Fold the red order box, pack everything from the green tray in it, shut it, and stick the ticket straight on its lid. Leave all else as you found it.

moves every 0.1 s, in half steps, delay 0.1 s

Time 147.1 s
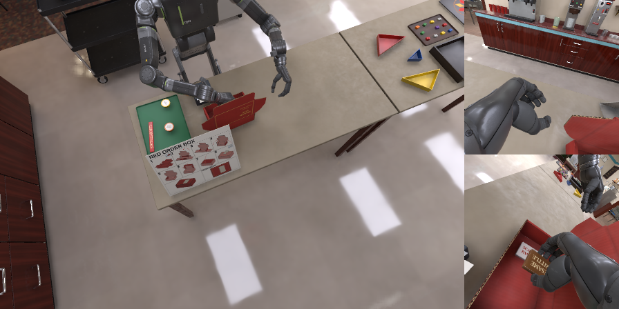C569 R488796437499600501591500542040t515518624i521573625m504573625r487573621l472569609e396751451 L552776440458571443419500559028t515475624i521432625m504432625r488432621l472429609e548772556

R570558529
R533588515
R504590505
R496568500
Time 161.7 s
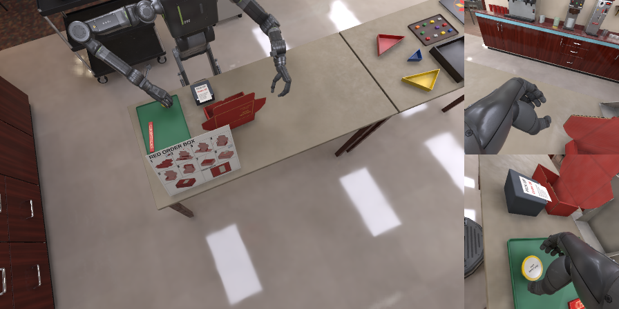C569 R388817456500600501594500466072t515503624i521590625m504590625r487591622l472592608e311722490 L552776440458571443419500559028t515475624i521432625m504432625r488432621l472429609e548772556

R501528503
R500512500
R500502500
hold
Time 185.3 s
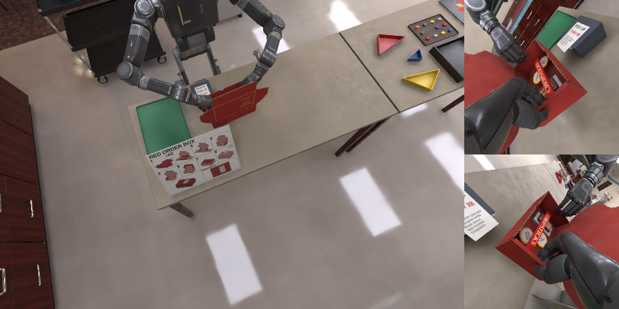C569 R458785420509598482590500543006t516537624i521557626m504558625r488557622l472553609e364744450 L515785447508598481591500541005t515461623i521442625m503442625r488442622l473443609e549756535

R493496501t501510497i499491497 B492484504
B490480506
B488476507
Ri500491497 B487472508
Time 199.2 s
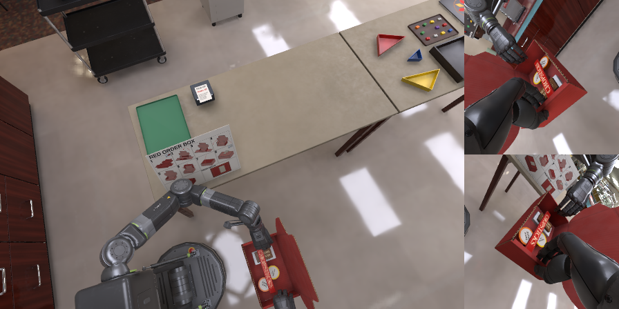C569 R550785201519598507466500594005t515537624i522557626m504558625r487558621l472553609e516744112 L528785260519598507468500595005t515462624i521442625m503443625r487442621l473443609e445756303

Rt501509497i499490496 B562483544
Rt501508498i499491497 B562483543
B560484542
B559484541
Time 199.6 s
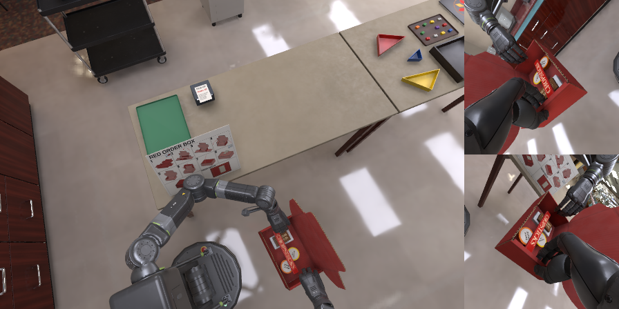C569 R576785221518598509454500589006t515537624i522557626m504558625r487558621l472553609e554744129 L546785277518598509456500590005t515462624i521442625m503443625r487442621l473443609e458756309

Rt501507498m500497499 B558484541
Rt501506498i499492497 B557484540
Rt500505498 B554485538
Rt500504498 B552485536
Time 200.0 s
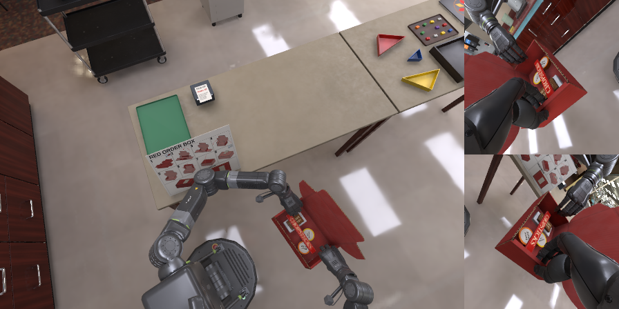C569 R597786243516598512443500582006t516537624i521557626m504558625r487558621l472553609e586744149 L561785295516598511445500583005t515462624i521442625m503443625r487442621l473443609e469756315

Rt500505498 B550486535
Rt501507498i499492497 B548486534
Rt501510497i499490496 B546487532
Rt501511496m500496498 B543488530
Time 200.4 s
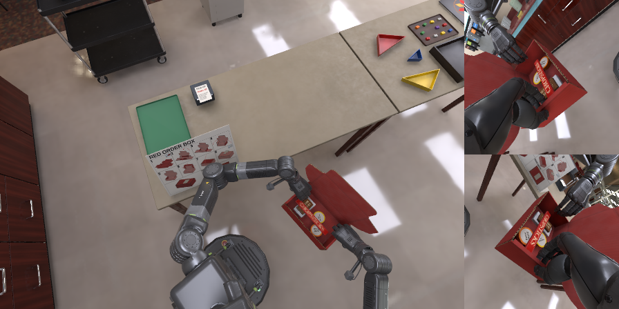C569 R612785264515598513435500576006t515536624i521557626m504558625r487558621l472553609e611744168 L571785311515598513436500577005t515462624i521442625m503443625r487442621l473443609e477756322

B541488529
B537489526
Rt502512496i499489496 B535490525
Rt502513496i499488496m500495498 B532491522
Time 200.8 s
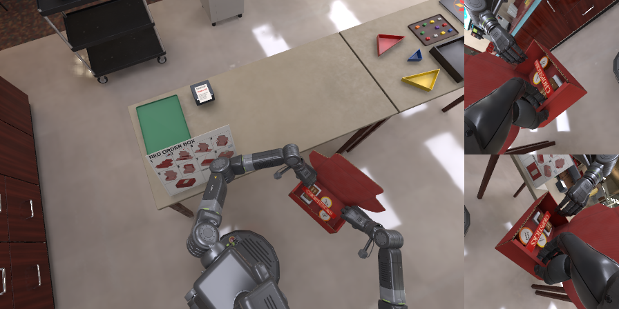C569 R623785282514598515428500570005t515537624i521557626m504557625r487558621l472553609e630744186 L578785325514598514430500571005t515462624i521442625m503443625r487442621l473443609e484756328

B528491520
B526492518
Rt502512496 B522493516
Rt501511497i500489496m501496498 B519494513
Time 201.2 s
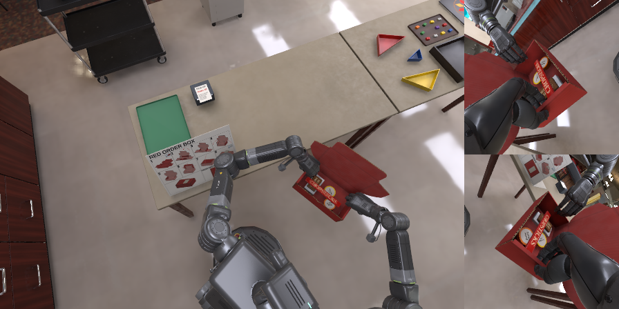C569 R630785295513598515424500565005t515537624i520557626m504557625r487558621l472553609e642744198 L583785336513598515426500567005t515462624i521442625m503443625r487442621l473443609e488756332

Rt501510497i500490496 Lm501510495 B515496511
Rt501509497 B512497509
Rt501508498i500491497m500497499 B508497506
B505498503
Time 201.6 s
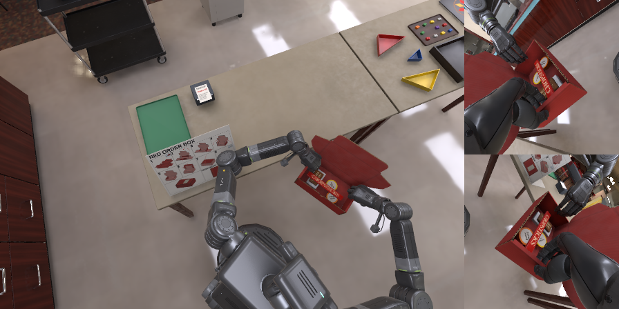C569 R633785302513598516422500563005t515537624i521557626m504557625r487558621l472553609e647744205 L584785341513598515424500565005t515462624i521442625m503443625r487442621l473443609e489756334

B502499502
B503498504
Rt501506498i499491497 B507494508
Rt500505498i499492497 B511490514
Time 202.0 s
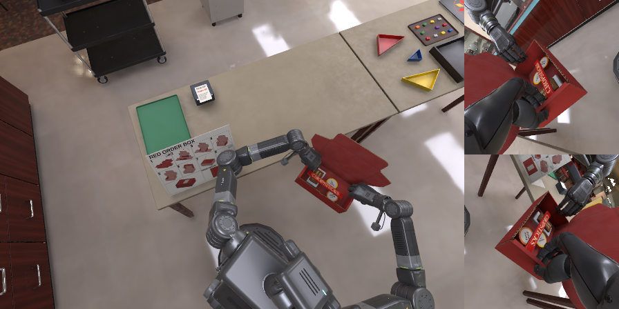C569 R633785303513598516422500562006t516537624i522557626m504558625r487558621l472553609e650744207 L584785342513598516423500564005t515462624i521442625m503443625r487442621l473443609e490756334

Rt500504498i499493497 B516487520
Rt500504499m500498499 B521483525
Rt500505499 B525479530
Rt501509497i499491497m500497498 B528477535
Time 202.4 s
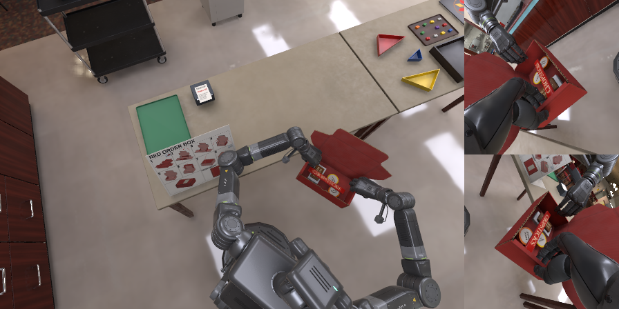C569 R638785313512598517418500557006t515536624i521557626m504558625r487558621l472553609e662744219 L586785348512598516419500558005t515462624i521442625m503443625r487442621l473443609e493756333

Rt501511496i499490496m500496498 B532474541
Rt501510497 B537471546
B540468549
Rt501511496i499489496m500495498 B544465553
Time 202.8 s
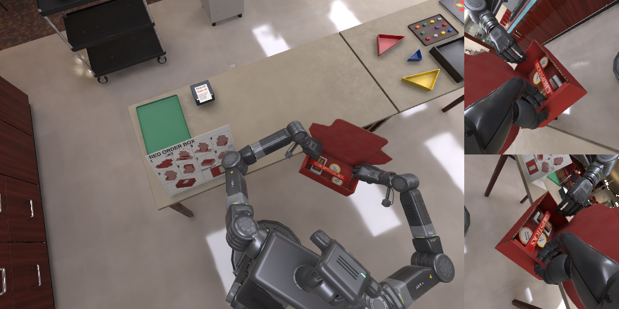C569 R644785330509598518411500546005t515537624i521557626m504558625r487558621l472553609e681744242 L588785359509598518412500547005t515462624i521442625m503443625r487442621l473443609e498756332

B546464557
B550462561
B551460562
B553459564
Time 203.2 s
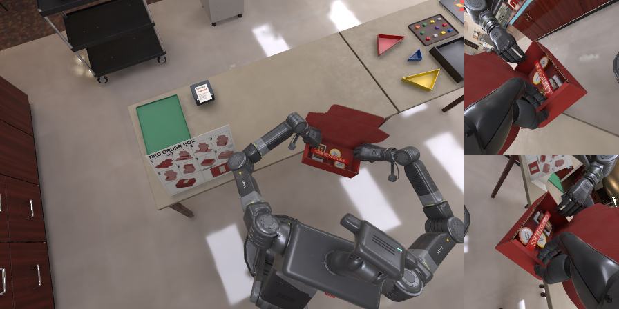C569 R649785357506598519404500529005t515537624i521557626m504558625r487558621l472553609e701744277 L589785375506598519405500531005t515462624i521442625m503443625r487442621l473443609e505756332

B555457567
Lt502487495r500502499 B557456569
B558456570
B557457569
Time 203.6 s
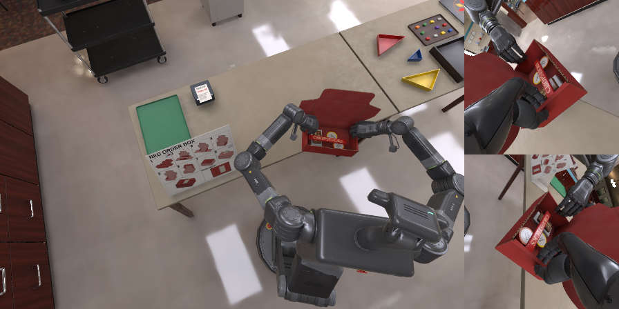C569 R649785387502598520400500508005t515537624i521557626m504558625r487558621l472553609e716744321 L586785392502598520401500511005t515462624i521442625m503443625r487442621l473443609e513756334

B557456569
Li499506498 B558455571
Lt502486495m501511495 B556457569
B555458566
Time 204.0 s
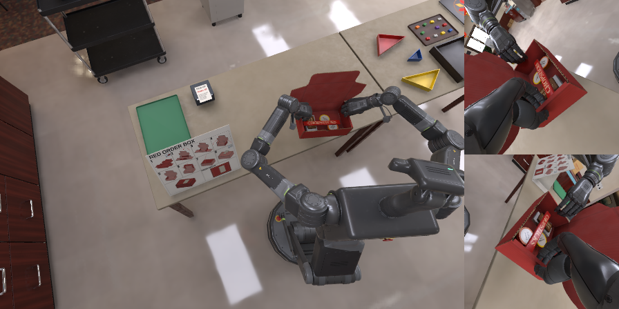C569 R642785418497598520401500487005t515537624i521557626m504557625r487558621l472553609e721744367 L579785410497598520401500489005t515462624i521442625m503443625r487442621l473443609e520756337

B554458565
B552460563
B549462560
B547464557
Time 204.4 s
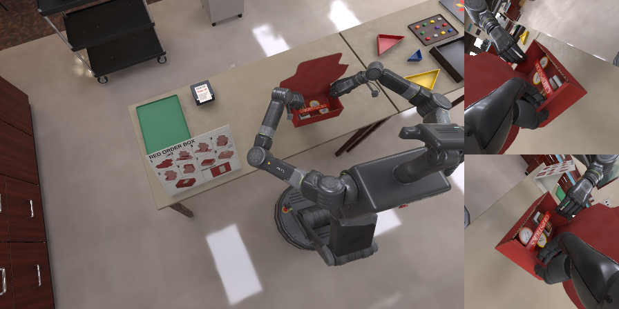C569 R629785446493598519405500467005t515537624i521557626m504557625r487558621l472553609e718744410 L570785425494598519405500470005t515462624i521442625m503443625r487442621l473443609e526756341

B544466554
B540468550
B537470546
B534472542
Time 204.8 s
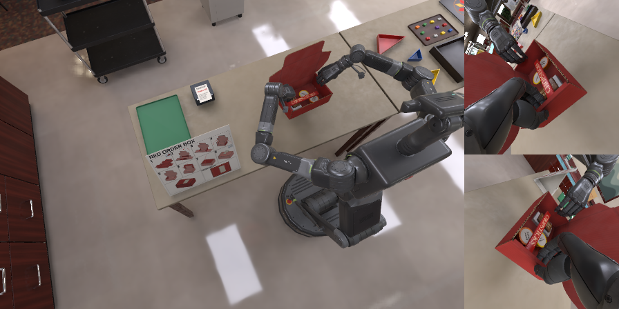C569 R615785465490598518412500453005t515537624i521557626m504557625r487558621l472553609e709744444 L560785435491598518411500455005t515462624i521442625m503443625r487442621l473443609e530756345

B530476537
B526479532
B521482526
B517486521
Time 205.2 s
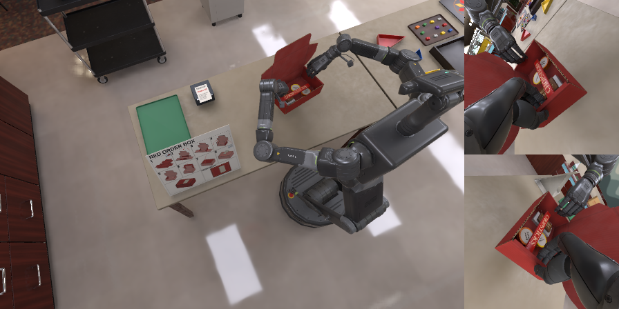C569 R604786477488598516418500443005t515537624i521557626m504557625r487558621l472553609e700744464 L552785441489598517416500445005t515462624i521442625m503443625r487442621l473443609e533756348

B512490516
B508493510
B504497504
hold
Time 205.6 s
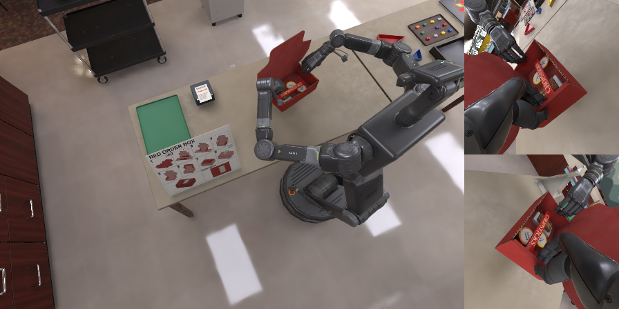C569 R599785481488598516420500440005t515537624i521557626m504557625r487558621l472553609e697744471 L549785443488598516419500442005t515462624i521442625m503443625r487442621l473443609e533756349

hold
R505502491 L503502490
R509510487 L507510486
R513522484 L511522483t501487495r500501500
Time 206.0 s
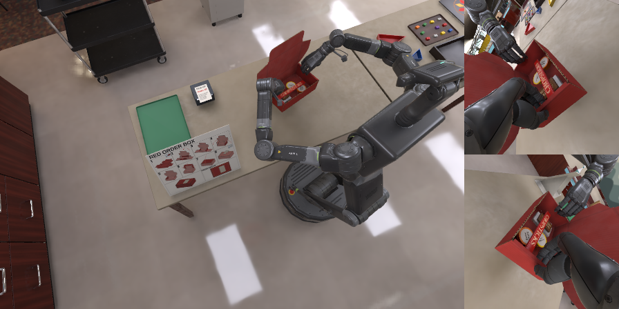C569 R600786480488598516420500440005t515537624i521557626m504557625r487558621l472553609e698745471 L550786442488598516419500442005t515462624i521442625m503443625r487442621l473443609e533757348

R513534484 L511532483
R514546482 L511546483
R512558481 L509556482
R512570481 L509570482
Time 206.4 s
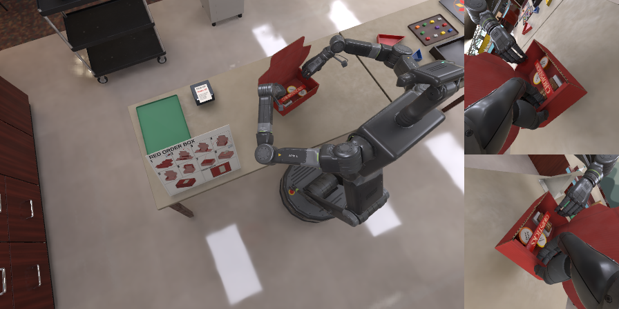C569 R602794477488598516420500440005t515537624i521557626m504557625r487558621l472553609e701750469 L552794439488598516419500442005t515462624i521442625m503443625r487442621l473443609e534762344

R511578483 L508576484
R508560488 L505560489
R505534496t500509498i499491497m501496499 L503532495t501489497i500504499m501508496
Rt500503499i500497499m500499499 L501510498t500496499i500501500m501503499
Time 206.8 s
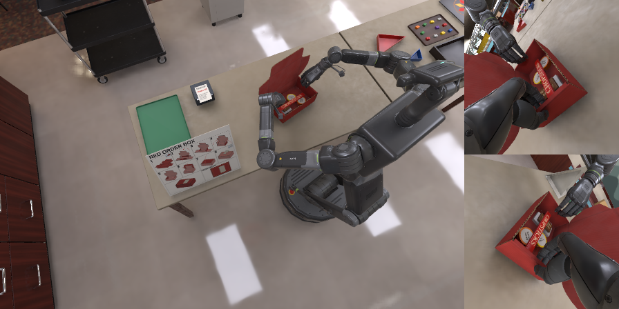C569 R603808474488598516420500440005t515537624i521557626m504557625r487558621l472553609e702755466 L553808436488598516419500442005t515462624i521442625m503443625r487442621l473443609e537766341

Rt500499500i500501500m500501500 Lt500501500i500499500m500499500r500499500l500499500
R504506502t500498500i500501500m500502500r500502500l500502500 Li500499500m500498500r500498500l500498500
Rt500498500i500502500m500502500l500503500 Lt500502500i500498500m499498500r500497500l500497500
Rt500497500i500502500m500502500r500503500l500504500 Lt500502500i500498500m500498500r500497500l500497500
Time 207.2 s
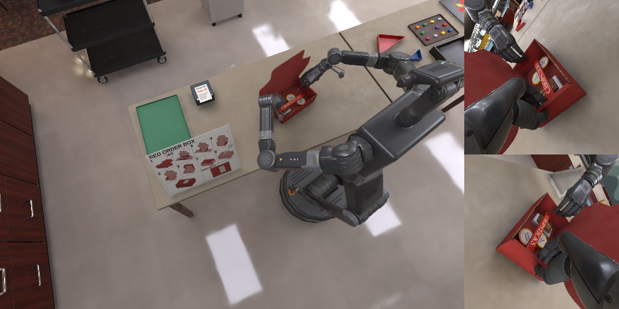C569 R603809474488598516420500440009t515535624i521559626m504559625r487559621l472554609e702755466 L553809436488598516419500442008t515464624i521440625m503441625r487441621l473442609e537767341

Rt500494500i500507499m500505500r500505500l500506500 Lt500506500i500494500m500494500r500494500l500493500
Rt500493500i500510499m500509500r500508500l500513500 Lt500508500i500493500m501492500r500493500l500492500
Rt500494500i500508499m500507500 Ll500492500
Ri500503500m500503500r500504501l500509500 Ll500494500
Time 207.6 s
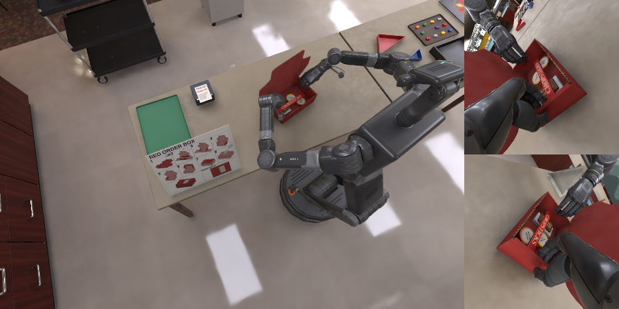C569 R604809474488598516420500440022t515529624i521567625m504566625r487566621l472564609e702755466 L553809436488598516419500441021t514471624i521434625m503434625r487434621l473435609e537767340

hold
Lt501501500
R502492496i500499500 L502494496
R507466486 L508468488
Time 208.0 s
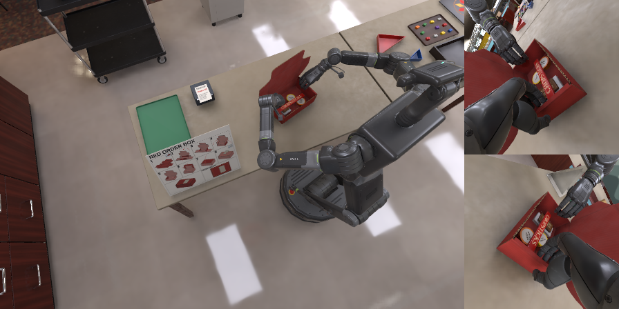C569 R604809474488598516420500440026t515527624i521568625m504567625r487568622l473570609e702755466 L553809436488598516419500441025t515473624i521433625m504432625r487433621l473430609e537767340

R517440480t500498500i500501500m500501500r500501500l500501500e524470510 L515440476t500502500i500499500m500499500r500499500l499499500
R532432481497504501500i500501500 L506432462501496498500
R541442490495510502500 L492442458501490494500
R531460505488520505500 L483460471502482487500
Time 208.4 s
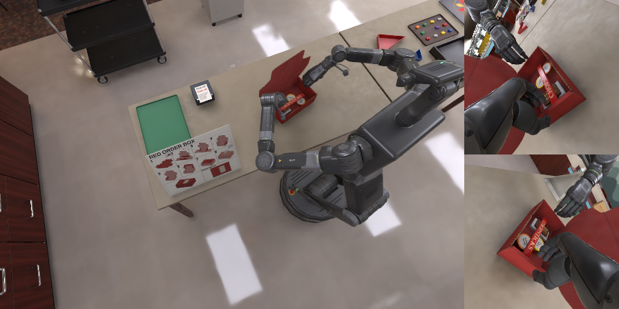C569 R608798471488598515419499442028t515525624i521568625m504568625r487569622l473571609e710749468 L554798431488598517420501440028t515475624i521432625m504432625r487432621l472429609e533763334

R517476515483528507500 L479476489502474483500
R508486520481530506500 L479486498501470480500
R507486522483530507500 L478486500501470480500
R507486522482532509500 L478486500501468480500
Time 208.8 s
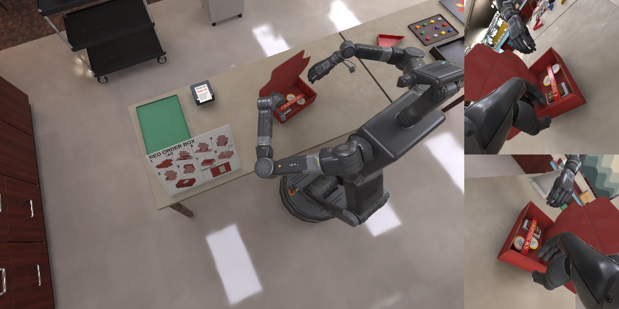C569 R612793474485599507409489459028t515525624i521569625m504568625r487569622l473571609e716749466 L550793429498599517434511426028t515475624i521432625m504431625r487432621l472429609e533762329

R507486522482532509500 L478486500503468481500
R507488522483530507500 L478488500503468481500
R506488523483532507500 L475488501503468481500
R507488522482532509500 L477488502503470481500
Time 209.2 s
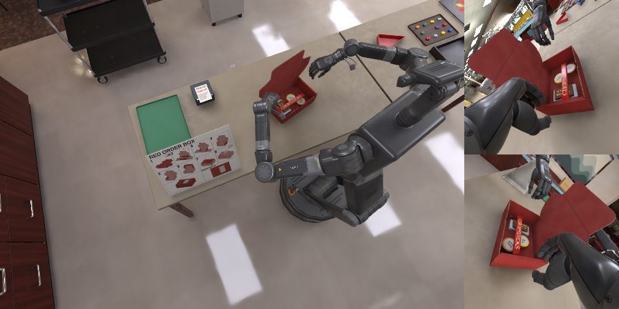C569 R613791479480598498403480483028t515525624i521569625m504568625r487569622l473571609e720748465 L546791429508598519455520413028t515475624i521432625m504431625r487432621l472429609e533763324

R507488522482530509500 L478488500503470481500
R507488522485530508500 L478488500501468480500
R505488521485532508500 L478488500501468480500e498494481
R508488520483532507500 L478488500503470481500
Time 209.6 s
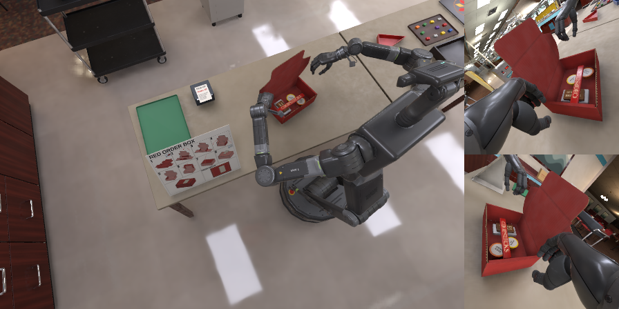C569 R614789484473596490404474509028t515525624i521569625m504568625r487569622l473571609e724748463 L541789430517596523480526406028t515475624i521432625m504431625r487432621l472429609e533763320

R508488520482530509500e518488496 L478488500503470481500
R507488522482530509500 L478488500503468481500
R507486522483532507500 L478488500503468481500
R508488520483532507500 L479490501501470480500
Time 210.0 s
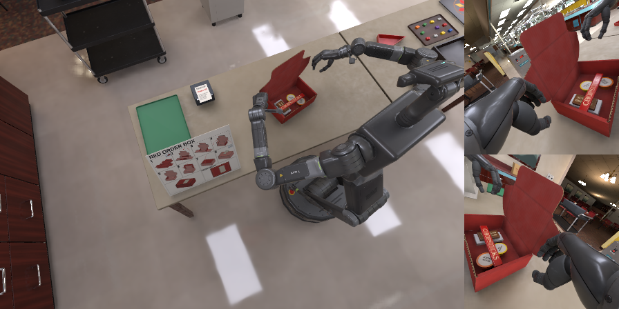C569 R615786488465592485411471534028t515525624i521569625m504568625r487569622l473571609e727746462 L536786430525592530506529404028t515475624i521432625m504431625r487432621l472429609e534763316

R508488520484532510500 L478488500503470481500
R505488521482530509500 L478488500502468483500
R505488521483530507500 L479488498502468483500
R507488522483532507500 L478486500503470481500
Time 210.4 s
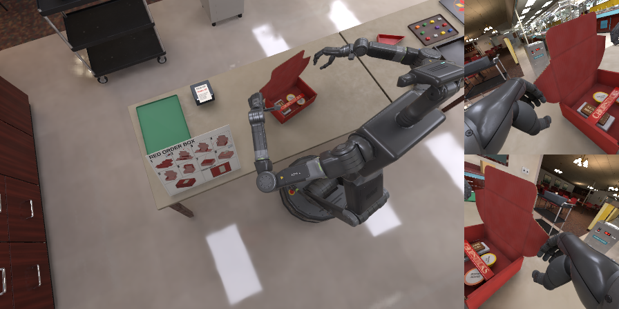C569 R616784493455588482423473558028t515525624i521569625m504568625r487569622l473571609e730746461 L531784431530588537532528409028t515475624i521432625m504431625r487432621l472429609e535763314

R508488520482532509500 L478488500501470480500
R506488519482532509500 L479488501501468480500
R506490519483532507500 L479490501503468481500
R505488521483530507500 L479490501503470481500
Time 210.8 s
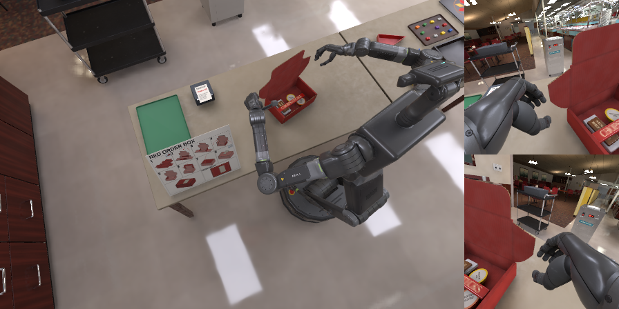C569 R617782497446582482441478577028t515525624i521569625m504568625r487569622l473571609e731747460 L527781431533583546556522420028t515475624i521432625m504431625r487432621l472429609e536765314

R508488520483530507500 L480490499501470480500
R508488520482532509500 L480488499501468480500
R506490519482532509500 L479488501503468481500
R506488519483532507500 L479488501503470481500
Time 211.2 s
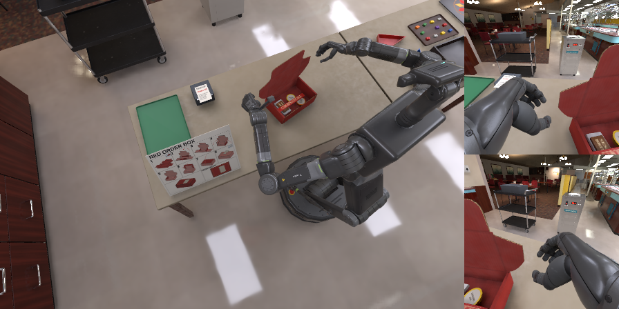C569 R618779502438577485461486591028t515525624i521569625m504568625r487569622l473571609e731750459 L522779432533577555575514436028t515475624i521432625m504431625r487432621l472429609e538769315

R506488519483532507500 L478488500503470481500
R504488518483530507500 L480490499500468482500
R504490518485528508500 L482490500500470482500
R503492511491518504500 L488490501501482489500
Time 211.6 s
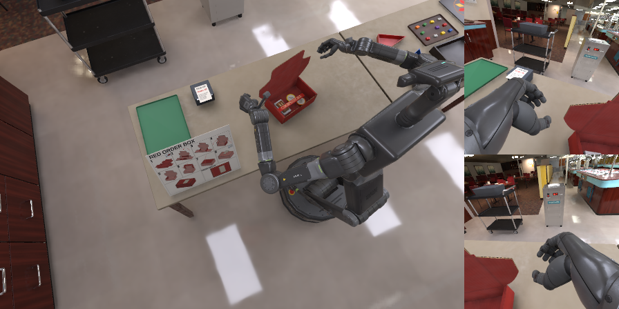C569 R618777507431572491483497599028t515525624i521569625m504568625r487569622l473571609e729753459 L517777432529572563589503455028t515475624i521432625m504431625r487432621l472429609e540772318

hold
hold
R499498497500500500500
R494498495t500501500i500499500m500499500r500499500l500499500 L506500501t500499500i500501500m500501500l500501500
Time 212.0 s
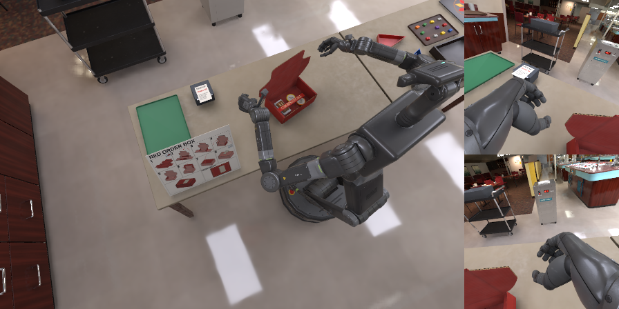C569 R619777508430571492489500599028t515525624i521569625m504568625r487569622l473571609e729753459 L516776432528571565591500460028t515475624i521432625m504431625r487432621l472429609e540772319

R469500477t501504500i500498500e478510507 L528500519t500496500i500502500
R442502459500498500500t500501500i500499500 L553500536500498500500t500499500i500501500
R433502454t500504500i500498500 L561500543t500497500i500502500m500501500r500501500
R438500459500498500500t500499500i499500500 L556502540t500501500i500499500
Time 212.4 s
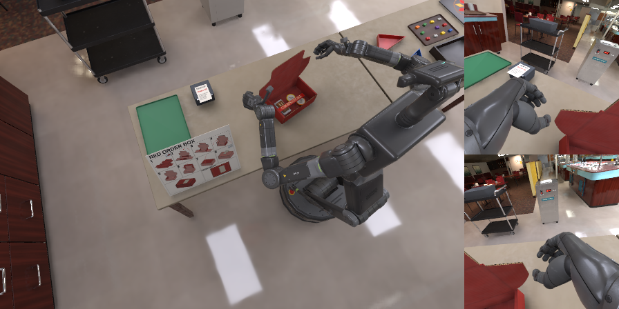C569 R609777501430571492488500599025t515527624i521567625m504567625r487568622l473570609e721757460 L525777439528571565592500460025t515473624i521433625m504432625r487432621l472430609e543776326

R449498465i500501500 L546500533
R463498472i500501500 L534498522i500499500
R481498484 L520498510
R495498493
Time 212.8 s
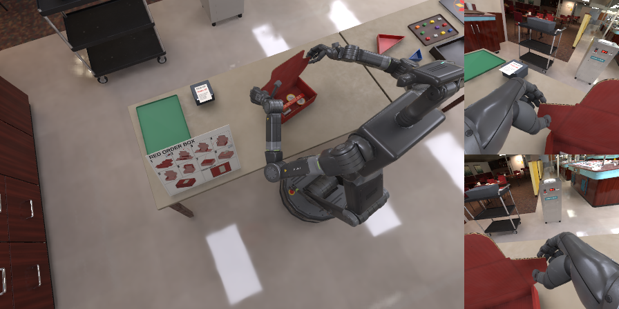C569 R600777496430571491488500599026t515527624i521568625m504567625r487568622l473570609e713761461 L532777444528571565592500460026t515473624i521433625m504433625r487433621l472430609e546779332

hold
L501498498
Rt500501500i500498500m500498500r500496500l500497500 Lt500498500i500503500m500503500r500502500l500503500
Rt500504500i500496500m500496500r500494500l500495500 Lt500496500i500505500m500505500r500504500l500505500
Ri500496500m500496500 Li500505500l500505500
Ri500495500m500496500r500500499l500495500 Lt500497500i500505500m500505500r500504500l500505500
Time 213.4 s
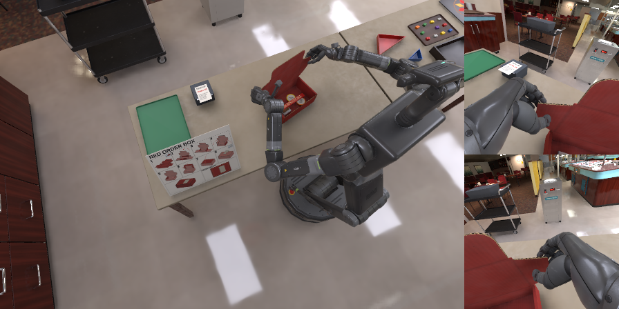C569 R600777496430571491488500599021t515529624i521565625m504565625r487565622l473566609e713761461 L532777444528571565592500460020t515471624i521436625m504436625r487435621l472433609e546779332

Rt500503500i500495500m500496500l500495500 Lt500497500i500505500m500505500r500504500l500505500
Ri500495500m500496500 Li500505500m500505500r500504500l500505500
Rt500503500i500495500m500495500l500495500 Lt500497501i500506500m500506500r500504500l500505500
Rt500503500i500495500m500495500l500496500 Lt500497501i500506500m500506500r500504500l500505500
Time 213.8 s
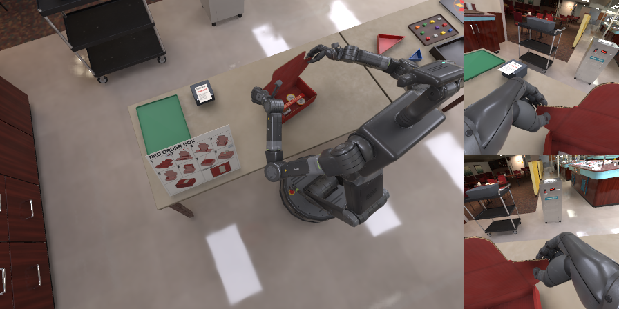C569 R600777496430571491488500599013t515532624i521559625m504560625r487565621l473561609e713761461 L532777444528571565592500460012t515468624i521442626m504441626r487440621l472439609e546779332

Rt500503500i500495500m500495500r500501501l500495500 Lt500496500i500506499m500504499r500504500l500505500
Rt500503500i500495500m500495500l500495500 Lt500494499i500505499m500500499r500504500l500505500
Rt500501501i500495500m501500500l500495500 Lt500495499i500502500m500502499r500507500l500506500
Rt500503499i500499499m500499499r500499500 Lt501492497i500502499m501504498r500508500
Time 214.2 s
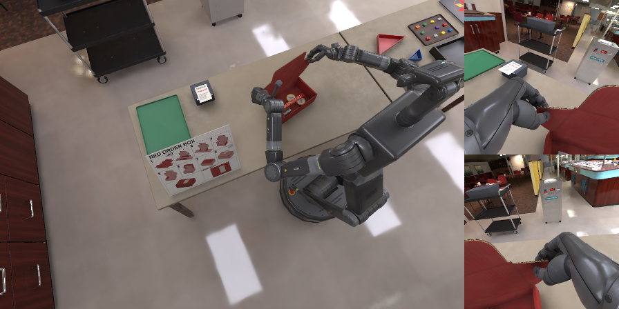C569 R600777496430571491488500599006t515534624i521554626m504556626r487566622l473555609e713761461 L532777444528571565592500460004t515465625i521448625m504443626r487444621l472445609e546779332

Rt501507497i500498498m500498498r500498499 Lt501489496i500504498m501506498r501502499
Rt501508497i500498498 Lt501488496r501504498
R502498496500502500500t500505499i500499500 L504498497500498500500r501504498l500501500
R506498488500510500500t500504499i500498500m501496499l500499500 L509498491500490500500r501503499
